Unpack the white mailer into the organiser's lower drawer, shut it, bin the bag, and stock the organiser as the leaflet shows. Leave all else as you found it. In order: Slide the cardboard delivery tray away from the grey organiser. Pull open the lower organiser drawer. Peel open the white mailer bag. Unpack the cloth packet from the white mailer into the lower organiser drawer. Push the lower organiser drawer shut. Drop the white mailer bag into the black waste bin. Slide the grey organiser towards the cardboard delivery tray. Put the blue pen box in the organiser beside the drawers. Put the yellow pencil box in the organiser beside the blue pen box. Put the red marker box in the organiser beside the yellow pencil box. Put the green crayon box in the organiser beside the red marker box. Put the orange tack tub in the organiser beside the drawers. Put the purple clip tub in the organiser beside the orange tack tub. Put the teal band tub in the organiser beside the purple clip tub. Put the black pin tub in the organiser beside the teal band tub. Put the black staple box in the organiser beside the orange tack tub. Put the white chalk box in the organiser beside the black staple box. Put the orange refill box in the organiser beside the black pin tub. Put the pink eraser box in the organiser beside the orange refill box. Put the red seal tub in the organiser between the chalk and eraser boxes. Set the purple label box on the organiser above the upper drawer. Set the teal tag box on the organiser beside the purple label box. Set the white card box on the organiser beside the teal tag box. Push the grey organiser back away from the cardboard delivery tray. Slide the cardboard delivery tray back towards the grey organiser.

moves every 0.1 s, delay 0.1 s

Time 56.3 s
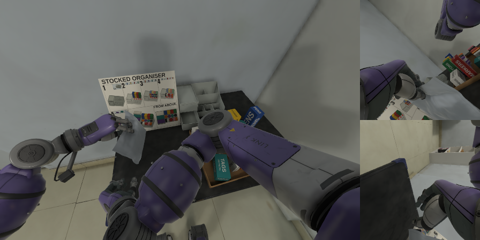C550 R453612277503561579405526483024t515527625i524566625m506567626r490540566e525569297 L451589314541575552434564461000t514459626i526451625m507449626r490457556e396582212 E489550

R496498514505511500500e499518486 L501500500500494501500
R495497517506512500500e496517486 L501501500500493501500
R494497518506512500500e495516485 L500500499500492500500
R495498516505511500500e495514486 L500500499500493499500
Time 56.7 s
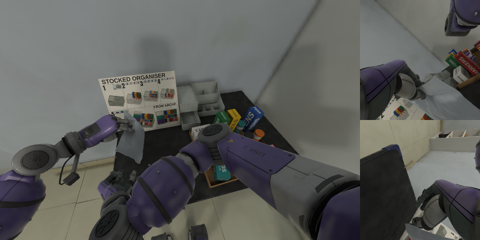C550 R452611284516555582404527501024t515527625i524566625m506567626r490540566e524577291 L451589314535575556438563454000t514459626i526451625m507449626r490457556e396581209 E489550

R497498512504509501500e496510489 L501499499500495500500
R498499507503505501500e497506494 L501499500500497500500
R499500503502502500500e499502497
hold
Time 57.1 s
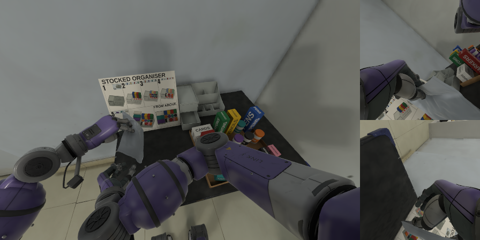C550 R451610287524552582404526511024t515527625i524566625m506567626r490540566e523580288 L451588314532575558440564451000t514459626i526451625m507449626r490457556e397582207 E489550

hold
L500501500
hold
R499499505
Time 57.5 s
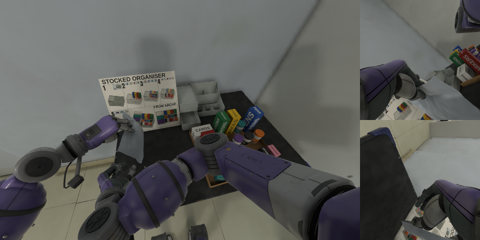C550 R451610287524552582404526511024t515527625i524566625m506567626r490540566e523580288 L451589314532575558440564451000t514459626i526451625m507449626r490457556e397582207 E489550

R497499510e504503500
R497500512e505505498
R498501511e506505498
R499500509e506504498
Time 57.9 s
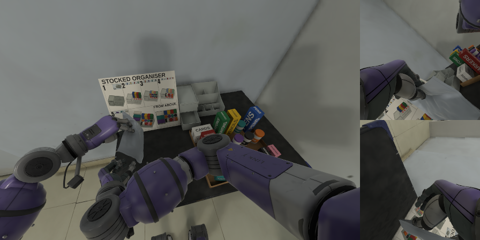C550 R450610291524552582404526511024t515527625i524566625m506567626r490540566e524581288 L451588314532575558440564451000t514459626i526451625m507449626r490457556e397582207 E489550

R500500507e506505497
R501502505e506505496
R501504504e505506495
R500505502e503505496
